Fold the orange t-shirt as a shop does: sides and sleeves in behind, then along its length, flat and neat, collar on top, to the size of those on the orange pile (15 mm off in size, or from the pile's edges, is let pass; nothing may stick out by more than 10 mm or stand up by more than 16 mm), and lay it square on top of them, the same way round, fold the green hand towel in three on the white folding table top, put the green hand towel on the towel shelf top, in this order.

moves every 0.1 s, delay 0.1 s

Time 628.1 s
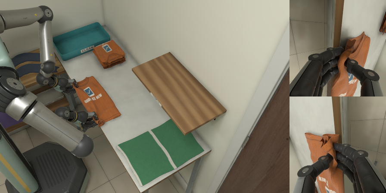C552 R432845470555577533434564460002t500483646i523500647m500503648r477500647e439766388 L396844531556576533565435539003t500518645i523504645m500498647r477503645e368739575

Ri500494498m500490496
hold
hold
Ri500497498r500497499
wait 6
R499499500 L501499501
R500495500 L501496501500500501500
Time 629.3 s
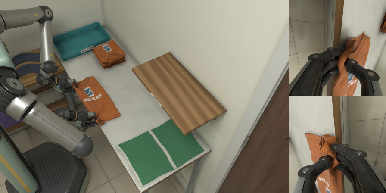C552 R432845470555577533434564460001t500485645i523496645m500504648r477496645e439766388 L396844531556576533565435539003t500518645i523504645m500498647r477503645e368739575

R501491501500500501500 L502492502499499502500
R502488502499500502500 L502489502499499503500
R503486502498500503500 L502487502499500503500
R503485502498500503500 L503486503498500503500
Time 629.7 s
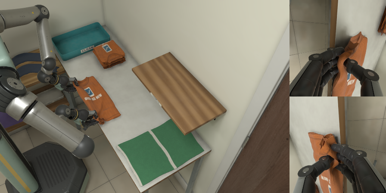C552 R433841471553579532433562459001t500485645i523496644m500504648r477496645e439764387 L398840532553579532567438541003t500517645i523504644m500497647r477503645e361740579

R503485503498500504500 L504486502497500504500
R504487504498500504500 L505487502497500504500e475511508
R505488503498500503500e474511472 L505489503498500503500e481511504
R504489505499499503500e468518478 L505490504499500503500
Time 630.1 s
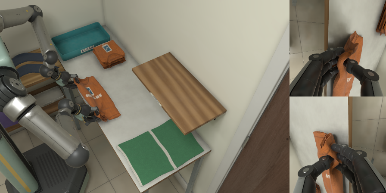C552 R436836473548582529429557458001t500485645i523496644m500504648r477495645e435763376 L400835533548583529571444543003t500517645i523505644m500497647r477503645e350744584

R505491503499499503500e461523483 L505491504499500503500
R504494500498500502500e468519489 L503493502
R503497498e484509496 L501496501
Re496502499
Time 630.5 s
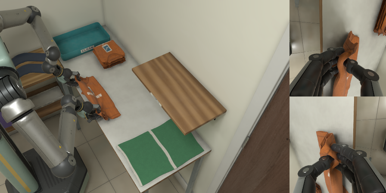C552 R438832474545585527427553456001t500485645i523496644m500504648r477495645e422771369 L402831535545585528573447543003t500517645i523505644m500497648r477503645e348746584

hold
L500499500499500500500
hold
L499499499
